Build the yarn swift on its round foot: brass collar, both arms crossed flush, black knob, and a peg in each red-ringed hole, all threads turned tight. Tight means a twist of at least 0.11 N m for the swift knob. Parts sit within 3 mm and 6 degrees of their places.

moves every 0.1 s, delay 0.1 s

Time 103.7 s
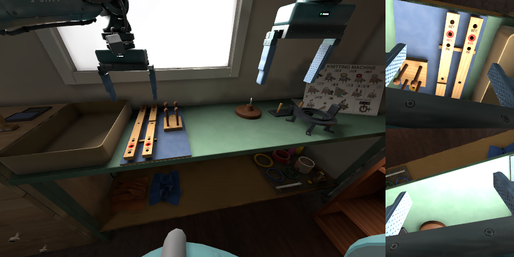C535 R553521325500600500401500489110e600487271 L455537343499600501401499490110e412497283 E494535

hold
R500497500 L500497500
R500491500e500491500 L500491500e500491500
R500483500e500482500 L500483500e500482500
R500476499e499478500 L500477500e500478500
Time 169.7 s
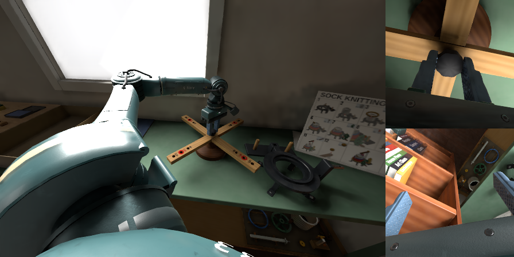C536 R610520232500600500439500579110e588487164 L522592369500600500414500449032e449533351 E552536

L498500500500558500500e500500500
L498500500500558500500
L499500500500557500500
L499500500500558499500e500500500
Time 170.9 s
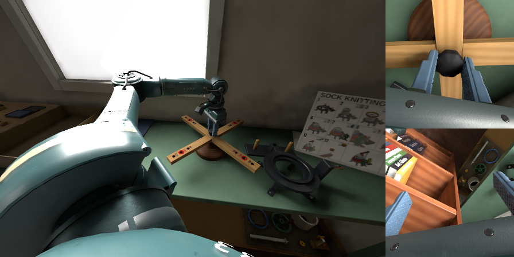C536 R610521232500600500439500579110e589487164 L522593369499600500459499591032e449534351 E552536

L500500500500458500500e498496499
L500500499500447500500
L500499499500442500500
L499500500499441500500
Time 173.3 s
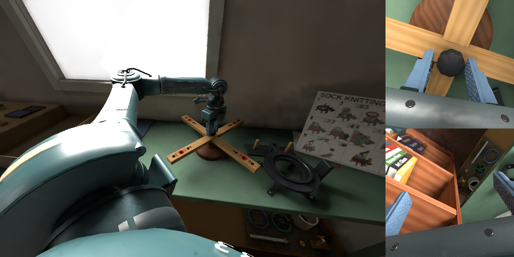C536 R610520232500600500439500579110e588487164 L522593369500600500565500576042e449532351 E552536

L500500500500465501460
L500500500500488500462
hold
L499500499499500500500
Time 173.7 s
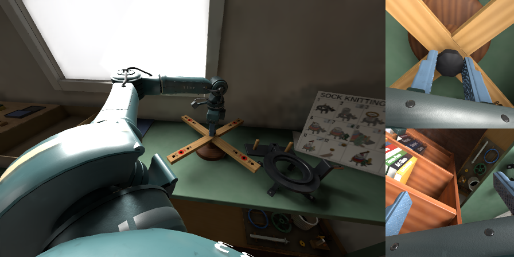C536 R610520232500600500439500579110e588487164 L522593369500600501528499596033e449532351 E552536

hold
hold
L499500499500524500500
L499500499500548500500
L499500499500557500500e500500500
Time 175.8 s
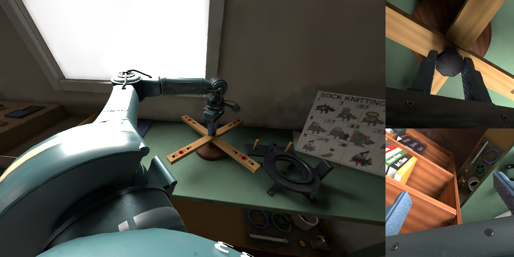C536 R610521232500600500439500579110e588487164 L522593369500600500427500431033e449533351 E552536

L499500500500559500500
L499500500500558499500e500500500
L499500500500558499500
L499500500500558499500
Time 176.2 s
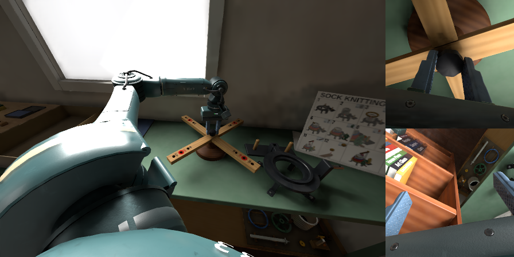C536 R610521232500600500439500579110e589487164 L522593369500600500400500501033e449534351 E552536

L499500500500557499500e500500500
L499500500500557499500
L499500500500554499500
L499500500500534500500
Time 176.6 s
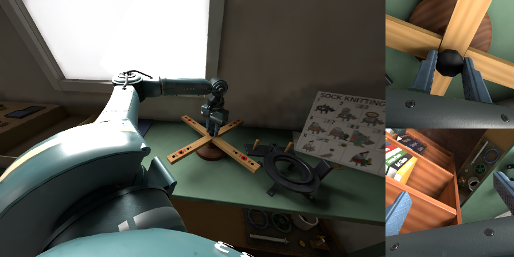C536 R610521232500600500439500579110e589487164 L522593369500600500444499583033e449534351 E552536

L499500499499512500500
hold
hold
L499500499499487500510
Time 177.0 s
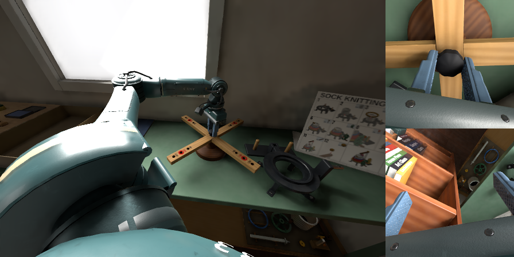C536 R610521232500600500439500579110e589487164 L522593369500600500461500592033e449535351 E552536

L499500499499473500509
L500500500500458500500e501498500
L500500500500446500500
L500500500500441500500
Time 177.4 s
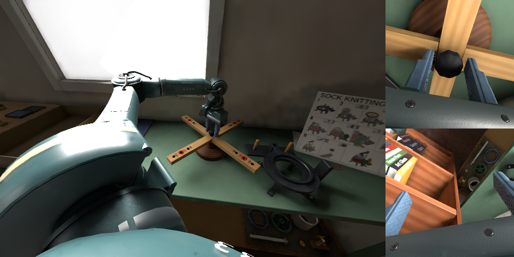C536 R610521232500600500439500579110e589487164 L522593369500600500423500564042e449534351 E552536

L500500500499441500500e501498500
L501500500499440500500
L500499500500440501500
L500500500500441501500
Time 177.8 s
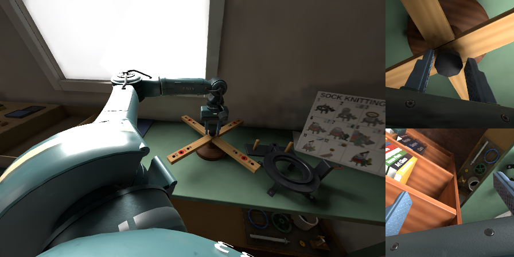C536 R610521232500600500439500579110e589487164 L522593369500600500402500480042e449534351 E552536

L500500500500441500500e501498500
L500500500500440500500
L500500500500441500500
L500500500500441501500e501498500
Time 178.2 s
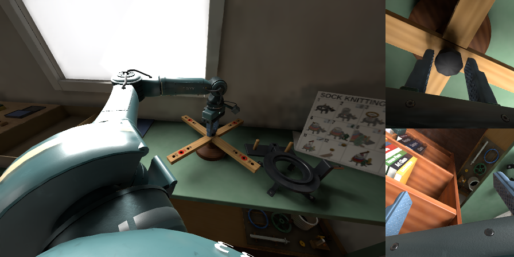C536 R610521232500600500439500579110e589487164 L522593369500600500445500417042e449533351 E552536

L500500500500440501500
L500500500500440500500
L500500500500440500500
L500500500500441500500e501498500
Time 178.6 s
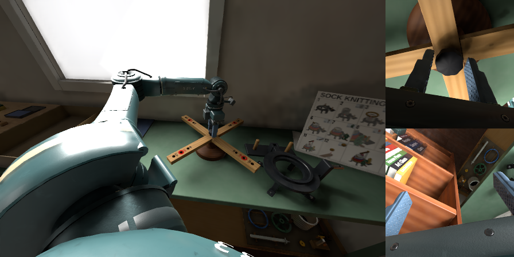C536 R610520232500600500439500579110e588487164 L522593369500600500531500405042e449533351 E552536

L500500500500441500500
L500500500500441500500
L500500500499441501500e501497500
L500500500499441501500
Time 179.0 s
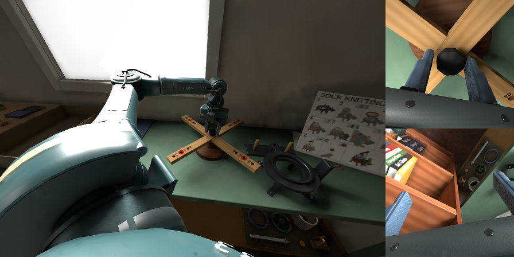C536 R610520232500600500439500579110e589487164 L522593369500600500597500475042e449532351 E552536

L500500500500440501500
L500500500500440501500
L500500500500441500500e501498500
L500500500500441500500
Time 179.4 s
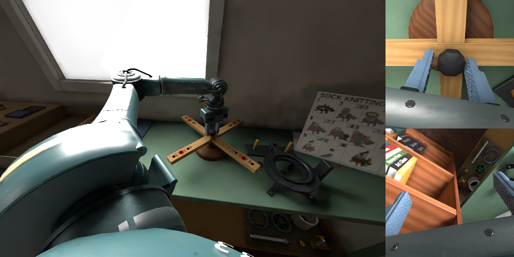C536 R610521232500600500439500579110e589487164 L522593369500600500586500551042e449533351 E552536

L500500500500444501460
L499500500500465501460
L500500500500488500462
hold
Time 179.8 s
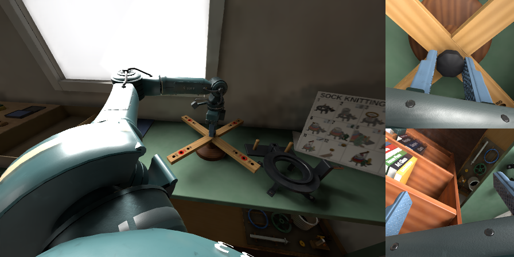C536 R610521232500600500439500579110e589487164 L522593369500600500529500596033e449532351 E552536

hold
hold
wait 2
L500500499500525500500
L500500499500549500500e501499500
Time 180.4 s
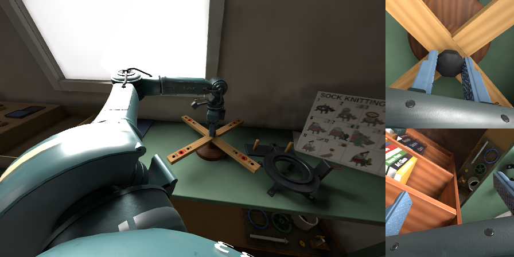C536 R610521232500600500439500579110e589487164 L522593369500600500541500591032e449532351 E552536

L500500499500557500500
L500500499500558499500
L499500499500558499500
L499500498500559499500e500500500
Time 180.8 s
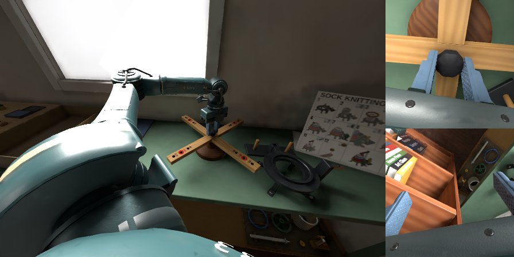C536 R610520232500600500439500579110e588487164 L522593369500600500591500540032e449532351 E552536

L499500498500559499500
L499500498500558499500
L499500498499558499500
L499500498499559499500e497499499
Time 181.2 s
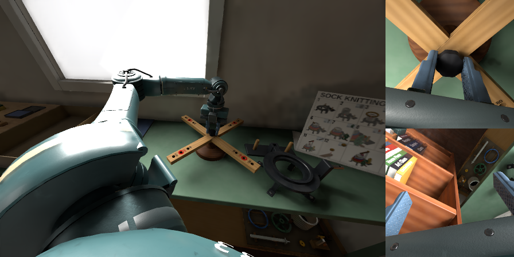C536 R610521232500600500439500579110e588487164 L522593369500600501590501457032e449533351 E552536

L499500498499559499500
L498500498499559499500
L498500499499559499500
L498500499499558499500
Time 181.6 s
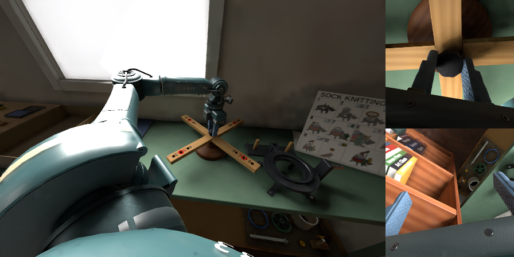C536 R610520232500600500439500579110e588487164 L522593369500600501525501403032e449533351 E552536

L498500499499558500500e500500500
L498500499499559500500
L498500499499558500500
L498500500499558500500e500500500
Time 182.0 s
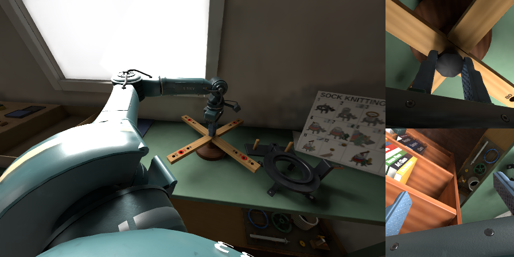C536 R610520232500600500439500579110e588487164 L522593369500600501443501418032e449533351 E552536

L498500500499558500500
L498500500500558500500
L498500500500558500500e500500500
L499500500500558500500
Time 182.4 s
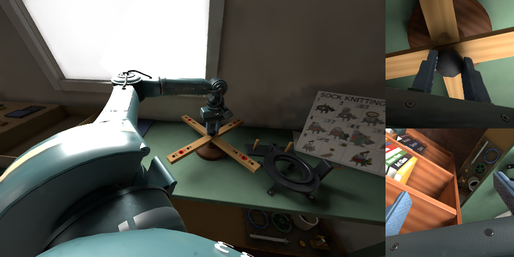C536 R610520232500600500439500579110e588487164 L522593369500600500400500500032e449534351 E552536

L499500500500558500500
L499500500500559500500
L499500500500558500500e501498500
L499500500500553500500
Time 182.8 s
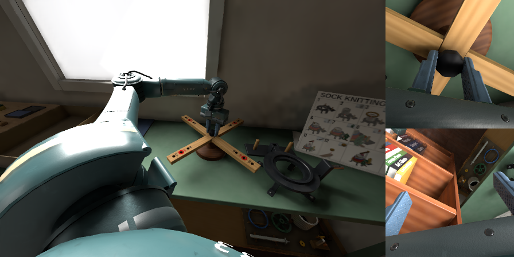C536 R610520232500600500439500579110e588487164 L522593369500600500436500577032e449534351 E552536

L499500500500533500500
L500500500499512500500
hold
hold
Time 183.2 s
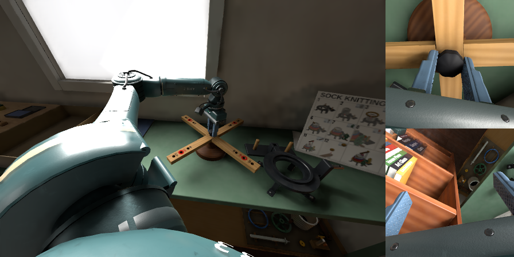C536 R610520232500600500439500579110e589487164 L522593369499600500462500592032e449534351 E552536

L500500500500487500510
L500500500500473500500
L500500500499459500500
L500500500499447500500
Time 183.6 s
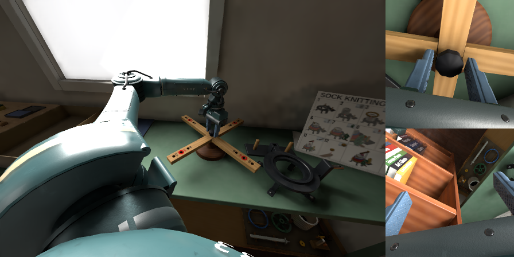C536 R610520232500600500439500579110e589487164 L522593369499600500438499579042e449534351 E552536

L500500500500441500500e498496499
L500500499500440500500
L500499499500441500500
L500500500500441501500
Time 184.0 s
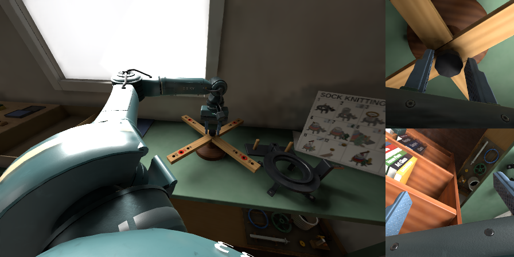C536 R610520232500600500439500579110e588487164 L522593369500600500400500502042e449533351 E552536

L500500501500441501500
L500500500500441500500e500499500
L500500500500440500500
L500500500500440500500
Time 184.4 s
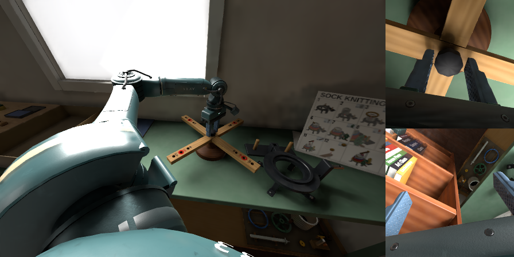C536 R610520232500600500439500579110e588487164 L522593369500600500435500424042e449534351 E552536

L500500500500441500500e501498500
L500500500500441500500
L500500500500441500500
L500500500499441500500
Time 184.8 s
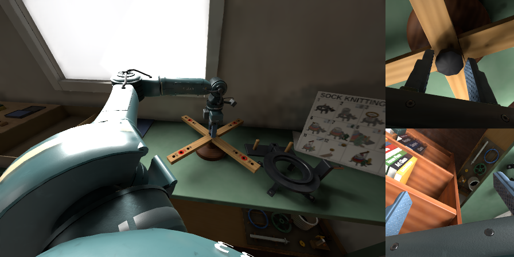C536 R610521232500600500439500579110e589487164 L522593369500600500530500405042e448533351 E552536

L500500500499440501500e501498500
L500500500500440501500
L500500500500441501500
L500500500500441500500e501498500
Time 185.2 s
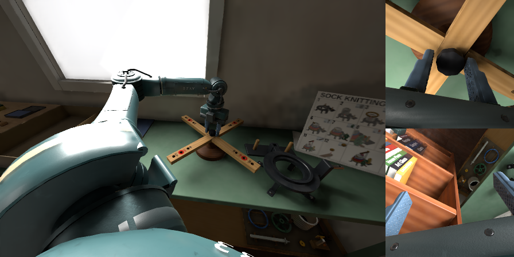C536 R610521232500600500439500579110e589487164 L522593369500600500589500454042e449533351 E552536

L500500500500440500500
L500500500500440501500
L500500500500441501500
L500500500500441501500e502496500
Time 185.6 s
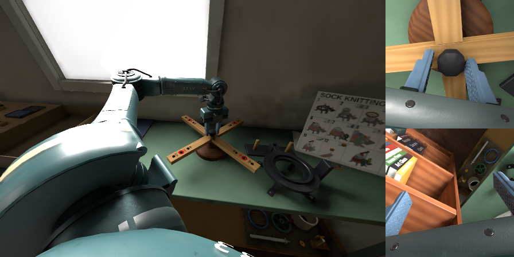C536 R610520232500600500439500579110e589487164 L522593369500600500586500550042e449533351 E552536

L500500500500441500500
L500500500500445500460
L500500500500465500460
L500500500500487500461
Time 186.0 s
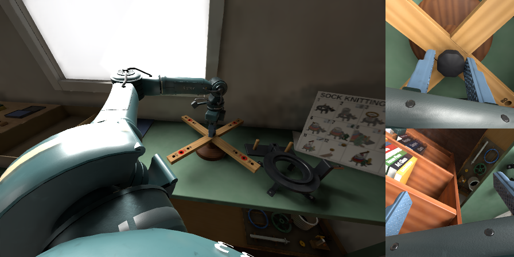C536 R610520232500600500439500579110e589487164 L522593369500600500532500595035e449532351 E552536

hold
hold
hold
L499500499499525500500
L499500499500549500500
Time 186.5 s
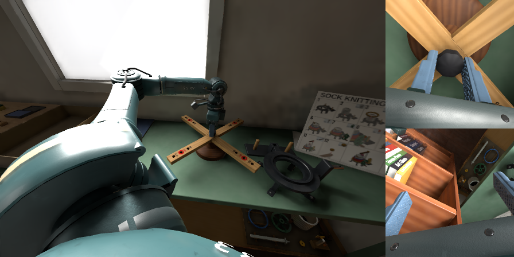C536 R610520232500600500439500579110e589487164 L522593369500600501532499595033e449532351 E552536

L499500499500557500500e501498500
L499500499500558500500
L499500499500558500500
L499500499500558500500
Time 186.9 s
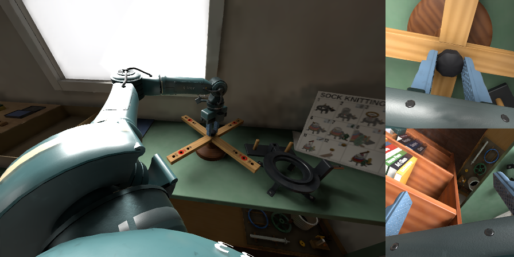C536 R610521232500600500439500579110e588487164 L522593369500600500587500549033e449532351 E552536

L499500499500558500500
L499500499500559499500e500500500
L499500499500559499500
L499500499500558499500
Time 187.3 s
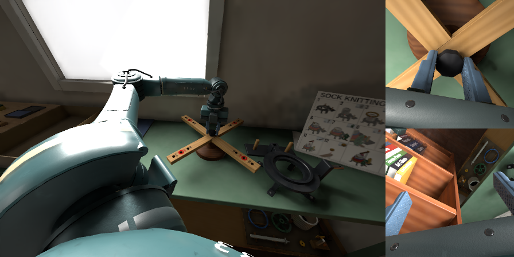C536 R610521232500600500439500579110e588487164 L522593369500600500594500466033e449533351 E552536

L499500499500558499500
L499500499499559499500e498498499
L498500499499559500500
L498500499500558500500
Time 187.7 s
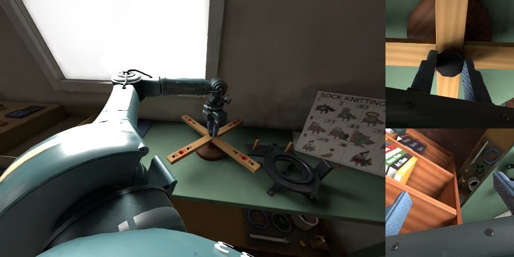C536 R610520232500600500439500579110e588487164 L522593369500600501535500406033e449533351 E552536

L498500499500558500500
L498500499499558500500
L498500499500559500500
L498500499500559500500e500499500
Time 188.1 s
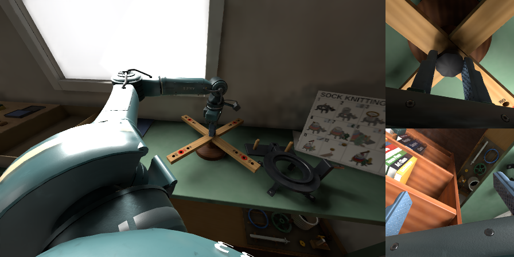C536 R610520232500600500439500579110e588487164 L522593369500600500443500418033e449534351 E552536

L498500500500558500500
L499500500500558500500
L499500500500558500500
L499500500500558499500e500500500
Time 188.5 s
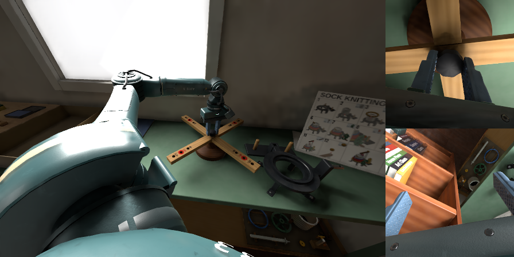C536 R610520232500600500439500579110e588487164 L522593369500600500401500490033e449534351 E552536

L499500500500558499500
L499500500500558499500
L499500500500558499500
L499500500499553499500e500499500
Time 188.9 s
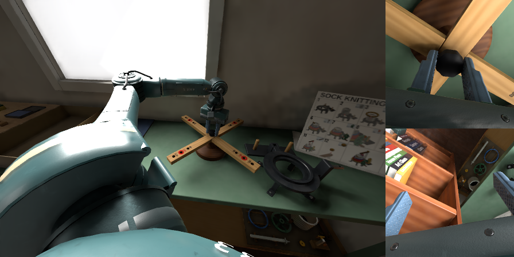C536 R610521232500600500439500579110e588487164 L522593369500600500421499562033e449534351 E552536

L499500500499533500500
L499500500500512500500
hold
hold
